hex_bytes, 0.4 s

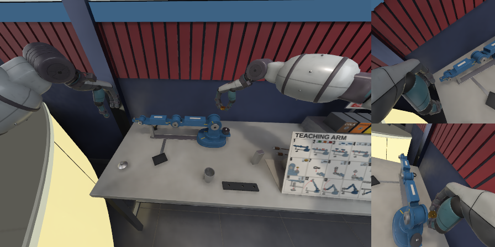R 216 372 613, 0 100 0, -69 0 72, 21, tips 22 37 153, 30 79 154, 6 77 154. L -350 309 492, 1 100 0, -5 0 -100, 59, tips 22 -18 153, 30 -97 155, 6 -97 155. Base. Head 3 39. Camera 1482, 0 63 78, 100 0 0

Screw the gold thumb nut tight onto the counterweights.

72A65C9E67E07F6B4EF35800800800800800800800800800800800800800800800822800800800800800800800800800800800800800800
